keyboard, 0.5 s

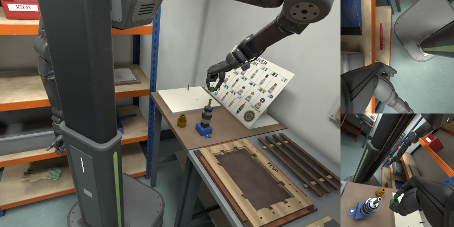R 205 370 774, -1 100 1, -97 -1 22, 5, tips 13 27 104, 13 51 106, 6 38 53, -9 35 47, -18 35 43. L -480 750 744, -36 58 -73, -12 -81 -58, 81, tips 13 10 103, 18 -89 104, 3 -90 105, -11 -90 102, -24 -88 86. Base. Camera 1375, 5 55 83, 100 -9 0

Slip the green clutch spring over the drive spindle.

R> a1 f13 s12 x5 thumb 1 1 0 ring 0 1 -1
